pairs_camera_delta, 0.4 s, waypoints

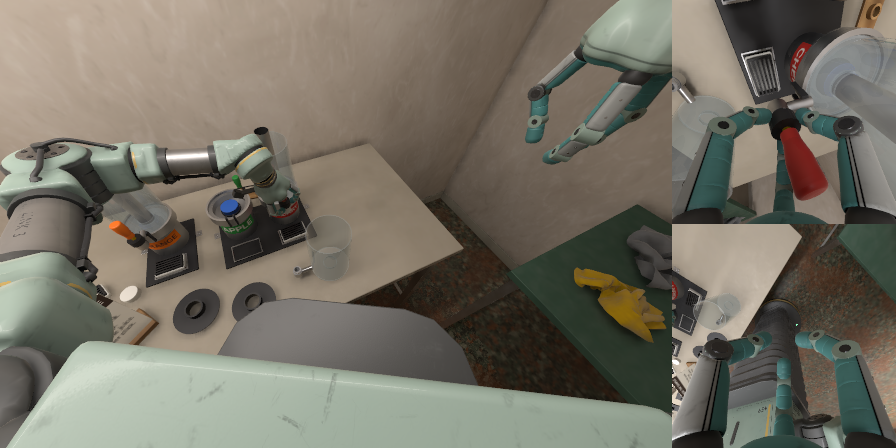R 286 -105 291, 0 59 81, 50 70 -51, 32, tips 0 -24 147, 21 12 146, -21 12 146. L -160 -67 692, 9 30 95, -71 -65 27, 30, tips 0 23 147, 20 -13 147, -19 -11 146. Base. Camera 1527, 0 -59 -81

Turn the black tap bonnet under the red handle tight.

R: position x=-1 y=+0 z=+0 grip=-1 index index_x=+0 index_y=+0 index_z=+0 middle middle_x=+1 middle_y=+1 middle_z=-1 | L: position x=+0 y=-1 z=+0 rotation rx=+0.1 ry=-11.4 rz=-15.7 grip=+7 thumb thumb_x=+0 thumb_y=+4 thumb_z=+0 index index_x=+3 index_y=-2 index_z=+0 middle middle_x=-4 middle_y=-2 middle_z=+0 | base forward=+0 left=+0 turn_left=+0.0
